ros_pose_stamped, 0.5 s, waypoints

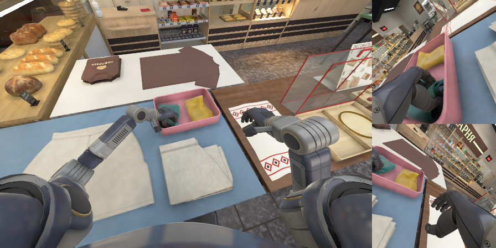R 387 -243 198, 17 0 -99, 99 0 17, 45, tips 15 17 125, 21 77 125, 4 77 125, -12 77 121, -28 80 109. L 528 85 31, 12 -13 -98, -63 76 -18, 29, tips 15 -24 124, 21 -66 125, 4 -69 125, -13 -64 122, -27 -64 109. Base. Head 0 54. Camera 105 0 613, 58 0 -81, 0 -100 0
right_pose: {position: {x: 0.3870, y: -0.2432, z: 0.1985}, orientation: {x: 0.705, y: 0.704, z: 0.060, w: 0.060}}
right_gripper: {position: 0.0452}
right_thumb: {thumb_x: 0.0150, thumb_y: 0.0166, thumb_z: 0.1246}
right_index: {index_x: 0.0211, index_y: 0.0765, index_z: 0.1252}
right_middle: {middle_x: 0.0037, middle_y: 0.0770, middle_z: 0.1252}
right_ring: {ring_x: -0.0121, ring_y: 0.0772, ring_z: 0.1214}
right_little: {little_x: -0.0278, little_y: 0.0796, little_z: 0.1093}
left_pose: {position: {x: 0.5281, y: 0.0849, z: 0.0314}, orientation: {x: -0.340, y: 0.936, z: -0.083, w: 0.034}}
left_gripper: {position: 0.0289}
left_thumb: {thumb_x: 0.0151, thumb_y: -0.0236, thumb_z: 0.1244}
left_index: {index_x: 0.0207, index_y: -0.0656, index_z: 0.1249}
left_middle: {middle_x: 0.0040, middle_y: -0.0694, middle_z: 0.1249}
left_ring: {ring_x: -0.0126, ring_y: -0.0640, ring_z: 0.1219}
left_little: {little_x: -0.0273, little_y: -0.0643, little_z: 0.1093}
base: {forward: 0.0000, left: 0.0000, turn_left: 0.000}
head: {pan: 0.001, tilt: 0.948}

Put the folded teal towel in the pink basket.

right_pose: {position: {x: 0.3868, y: -0.2431, z: 0.1986}, orientation: {x: 0.705, y: 0.704, z: 0.060, w: 0.060}}
right_thumb: {thumb_x: 0.0148, thumb_y: 0.0169, thumb_z: 0.1246}
right_index: {index_x: 0.0211, index_y: 0.0764, index_z: 0.1252}
right_middle: {middle_x: 0.0037, middle_y: 0.0771, middle_z: 0.1252}
right_little: {little_x: -0.0272, little_y: 0.0798, little_z: 0.1092}
left_pose: {position: {x: 0.5273, y: 0.0837, z: 0.0243}, orientation: {x: -0.331, y: 0.938, z: -0.094, w: 0.033}}
left_gripper: {position: 0.0740}
left_thumb: {thumb_x: 0.0151, thumb_y: 0.0055, thumb_z: 0.1244}
left_index: {index_x: 0.0207, index_y: -0.0989, index_z: 0.1261}
left_middle: {middle_x: 0.0040, middle_y: -0.0948, middle_z: 0.1270}
left_ring: {ring_x: -0.0126, ring_y: -0.0951, ring_z: 0.1239}
left_little: {little_x: -0.0304, little_y: -0.0928, little_z: 0.1083}
